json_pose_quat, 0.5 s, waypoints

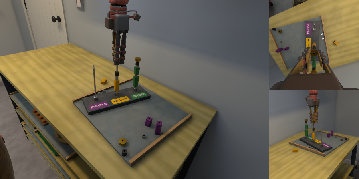R 641 -162 225, 0 0 -100, 46 89 0, 26. Base. Camera 107 -547 496, 74 40 -54, 51 -85 8
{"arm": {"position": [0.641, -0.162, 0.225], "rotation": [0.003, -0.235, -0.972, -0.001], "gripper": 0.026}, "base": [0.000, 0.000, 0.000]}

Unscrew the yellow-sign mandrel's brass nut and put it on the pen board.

{"arm": {"position": [0.640, -0.163, 0.226], "rotation": [0.002, -0.615, -0.789, -0.002], "gripper": 0.041}}
